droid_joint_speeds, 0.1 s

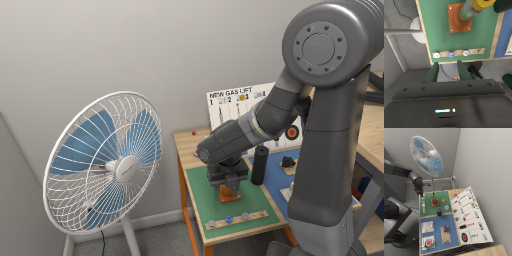R joints 19 20 118 -1 42 32, 327 -161 136, 0 -1 -100, -77 -63 0, 46. Torso joints 381. Base. Camera 167 347 765, 38 -72 -58, -89 -45 -3

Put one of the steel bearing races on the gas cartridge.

[-0.37, 0.55, 0.06, -0.01, -0.61, 0.38, 0.59, 0.000, 0.000, 0.000, 0.00]
